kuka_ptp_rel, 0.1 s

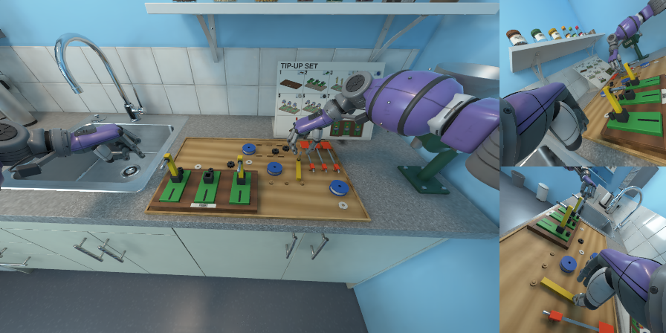R joints 114 35 -96 59 126 -67 -66, 608 -156 76, 0 0 -100, 16 99 0, 25, tips 15 27 125, 24 67 126, 6 67 125, -10 40 66. L joints 47 75 -22 91 132 -49 -60, 520 334 114, 28 -41 -87, -62 61 -49, 0, tips 21 -44 80, 17 -48 125, 6 -43 74, -10 -40 66. Torso joints 445. Base. Head 2 44. Camera 162 3 424, 72 3 -69, 4 -100 0

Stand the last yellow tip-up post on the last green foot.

R: PTP_REL {A1 -0.51, A2 -0.17, A3 0.08, A4 -0.29, A5 -0.11, A6 0.26, A7 -0.33}
R: GRIP(24.4)
